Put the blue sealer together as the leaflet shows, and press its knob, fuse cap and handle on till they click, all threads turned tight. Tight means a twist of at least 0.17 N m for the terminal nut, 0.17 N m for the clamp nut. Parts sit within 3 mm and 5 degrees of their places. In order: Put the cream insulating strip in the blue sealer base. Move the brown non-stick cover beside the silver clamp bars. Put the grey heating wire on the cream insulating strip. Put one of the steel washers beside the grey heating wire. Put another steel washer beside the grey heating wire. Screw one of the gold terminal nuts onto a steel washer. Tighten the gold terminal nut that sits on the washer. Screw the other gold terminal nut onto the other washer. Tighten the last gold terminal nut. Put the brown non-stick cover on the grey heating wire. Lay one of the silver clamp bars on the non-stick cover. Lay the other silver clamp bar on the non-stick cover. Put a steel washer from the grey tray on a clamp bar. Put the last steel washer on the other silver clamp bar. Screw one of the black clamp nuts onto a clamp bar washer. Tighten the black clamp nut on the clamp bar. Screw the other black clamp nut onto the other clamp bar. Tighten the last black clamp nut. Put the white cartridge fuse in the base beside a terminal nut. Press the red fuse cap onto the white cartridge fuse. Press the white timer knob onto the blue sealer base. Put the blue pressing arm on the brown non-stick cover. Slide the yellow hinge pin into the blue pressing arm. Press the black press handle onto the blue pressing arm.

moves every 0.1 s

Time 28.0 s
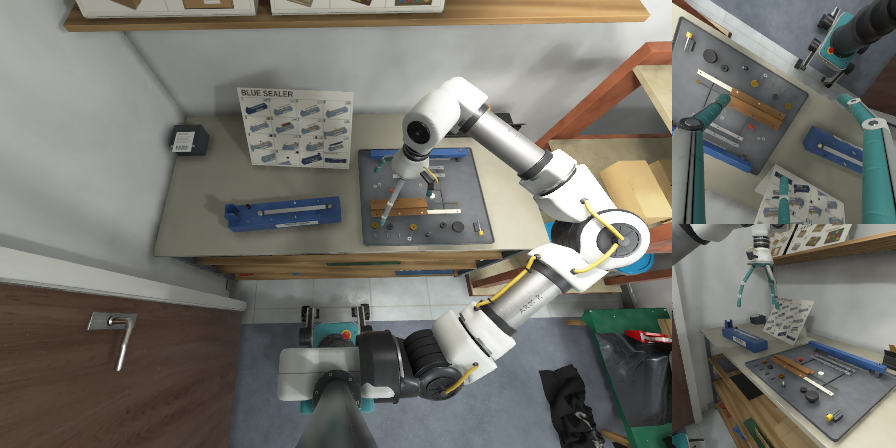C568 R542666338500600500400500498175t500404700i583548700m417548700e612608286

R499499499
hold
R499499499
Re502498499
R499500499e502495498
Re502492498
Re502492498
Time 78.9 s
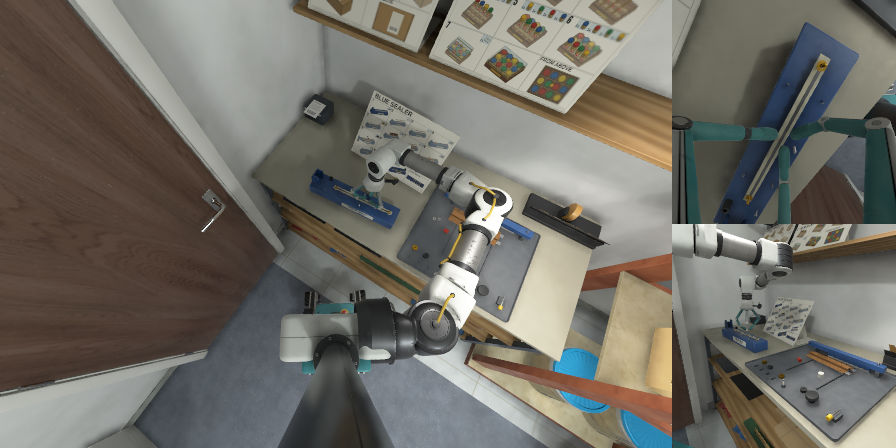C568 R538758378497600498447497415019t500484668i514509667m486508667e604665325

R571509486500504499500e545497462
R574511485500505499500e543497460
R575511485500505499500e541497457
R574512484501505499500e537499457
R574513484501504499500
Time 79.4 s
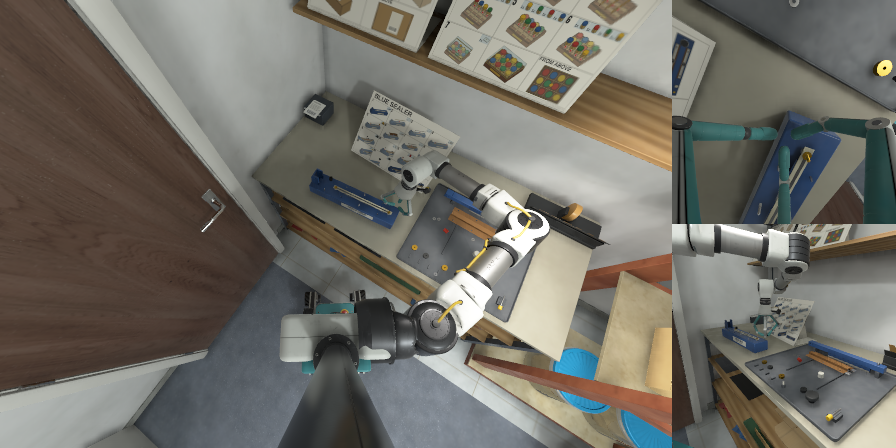C568 R569763372498600499441498419020t500484668i514509667m486508667e622663308

R574514484500504498500
R574514485500505498500
R573515486500505498500
R570514486501505499500
R564514487501504499500
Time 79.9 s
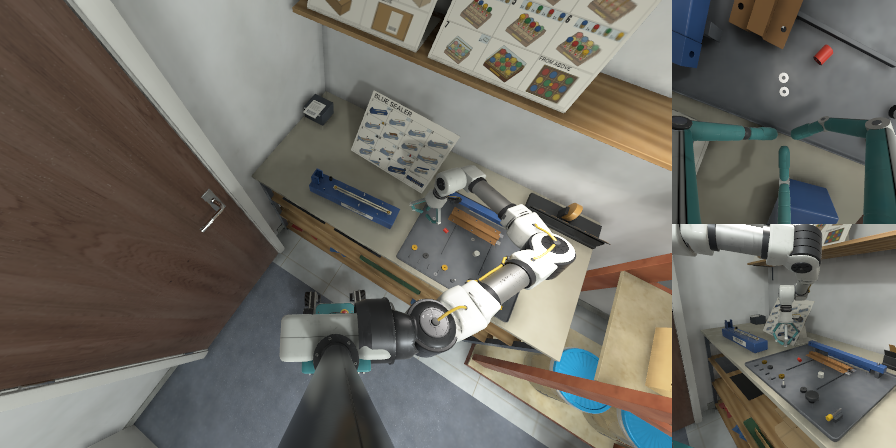C568 R598769367499600499436499423020t500484668i514509667m486508667e632664291

R548515489501503499500
R531516493
R515513496
R505508498
R500504499
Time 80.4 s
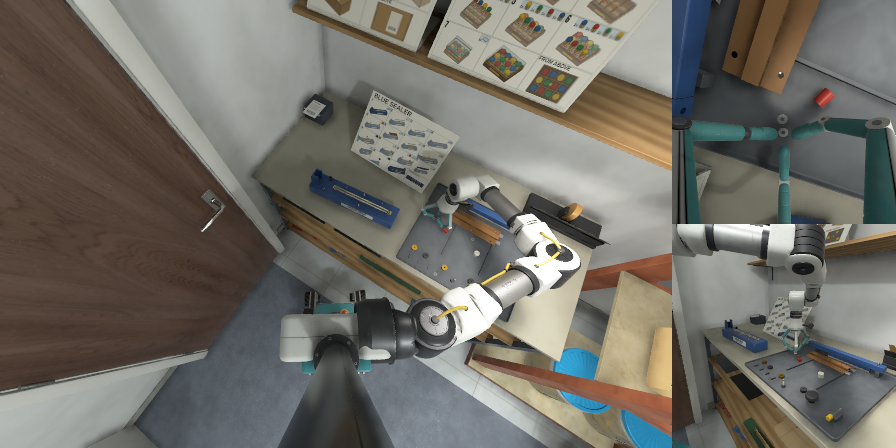C568 R612776364500600500434500425020t500484668i514509667m486508667e634665286

hold
hold
R499498499
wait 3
R499506499
R499513500
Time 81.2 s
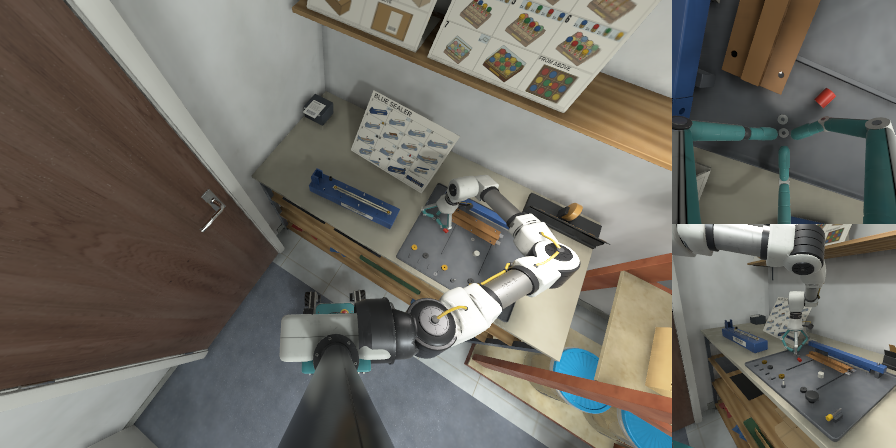C568 R612777364500600500434500425020t500484668i514509667m486508667e634665286

R499515499500501500500
R499511499
R499505499
hold
hold
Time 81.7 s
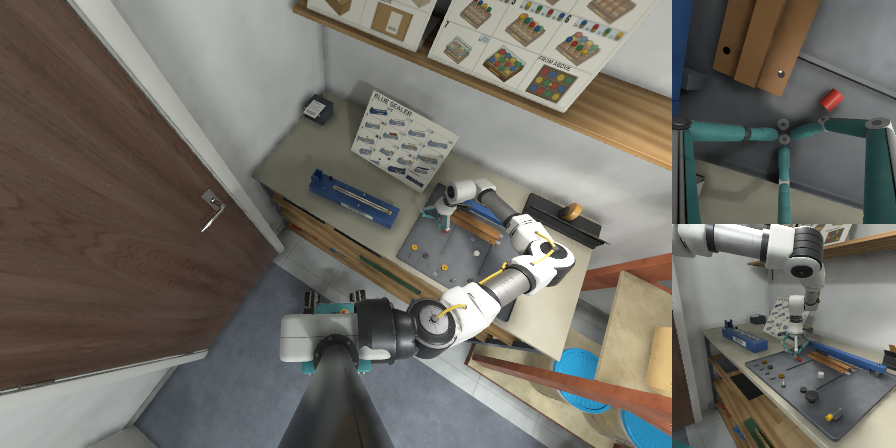C568 R612781364500600500433500426019t500485667i514509667m486508667e633667288

Rt500502501i498499500m502498500
Rt500504501i496497500m504497500
hold
Rt500504500i496498500m504498500
Rt500504500i496498500m504498500
Rt500504500i496498500m504498500
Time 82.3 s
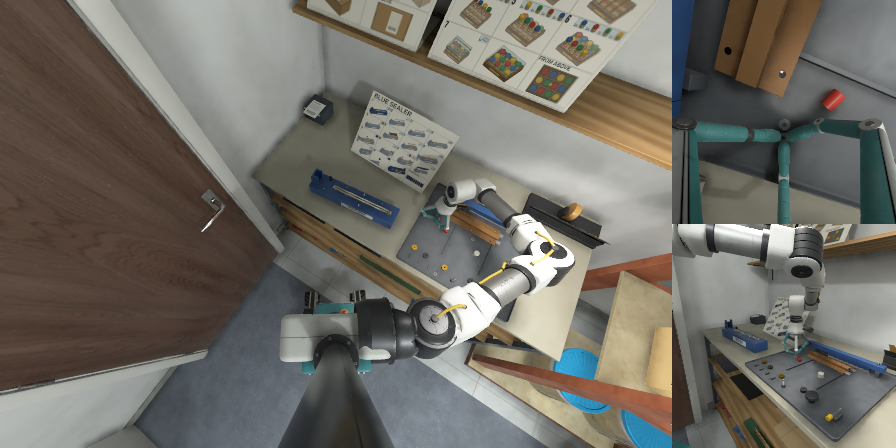C568 R612781365500600500433500426009t500488667i510506667m491505667e633667288

Rt500504501i500500501m501500500
Rt500501500i498499499m502499499
Rt500503498i494497496m506497496
Rt500506496i491494494m509494494
Rt500507496i490494494m510494494
R498497498e500498500
R498492498e501494499
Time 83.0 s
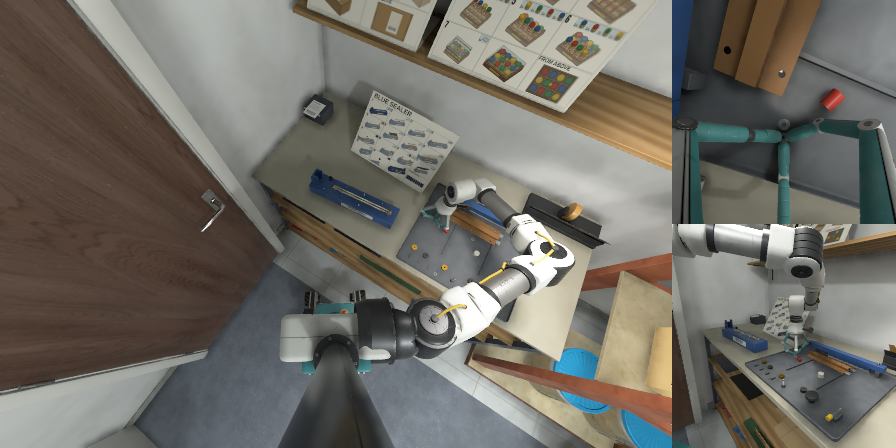C568 R612781365500600500433500426008t500490666i509505667m491505667e633667288

R499482498
R499475498
R499479499
R499488499
hold
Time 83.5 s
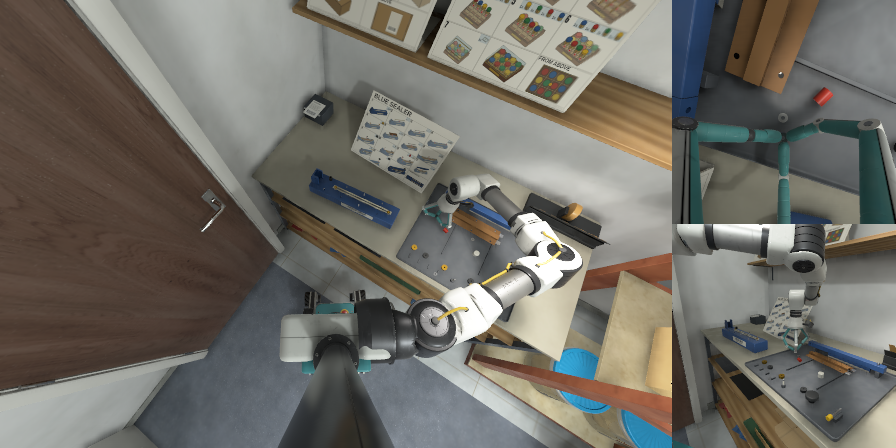C568 R612774364500600500433500426008t500490666i509505667m491505668e634664286

hold
hold
R486493499500497500500
R472488499500494500500
R453481500500491500500
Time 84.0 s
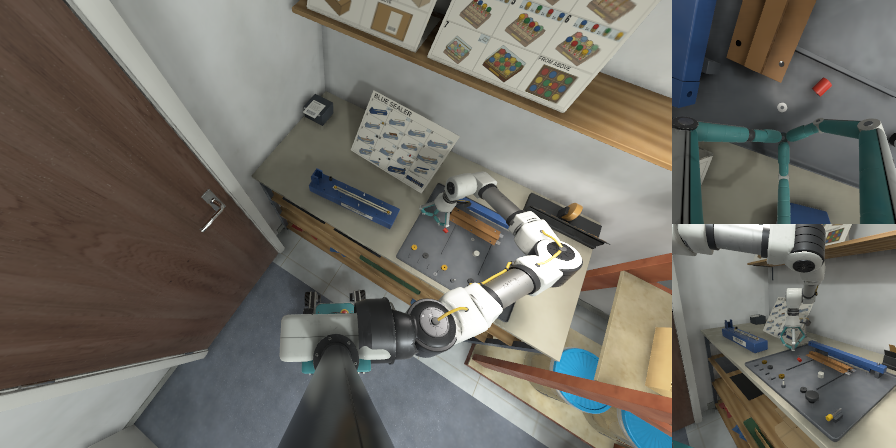C568 R606772364500600500436500423008t500490666i509505667m491505668e634663287

R441477499500489500500
R433473500500487500500
R430473500499486500500
R429476499499486500500e484496530
R429479500500486500500
